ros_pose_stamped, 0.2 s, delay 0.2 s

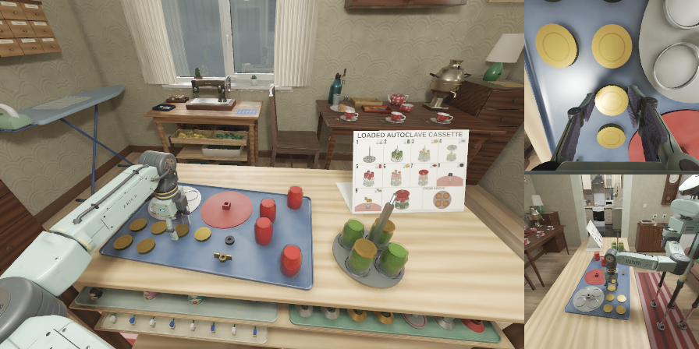R 687 313 24, 0 0 -100, 100 -9 0, 52. Base. Camera 244 6 559, 82 6 -57, 7 -100 0
pose: {position: {x: 0.6872, y: 0.3135, z: 0.0241}, orientation: {x: -0.740, y: -0.673, z: 0.001, w: 0.002}}
gripper: {position: 0.0515}
base: {forward: 0.0000, left: 0.0000, turn_left: 0.000}

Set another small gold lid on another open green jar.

pose: {position: {x: 0.6868, y: 0.2824, z: 0.0808}, orientation: {x: -0.740, y: -0.673, z: 0.001, w: 0.002}}
gripper: {position: 0.0424}
base: {forward: 0.0002, left: -0.0002, turn_left: 0.000}
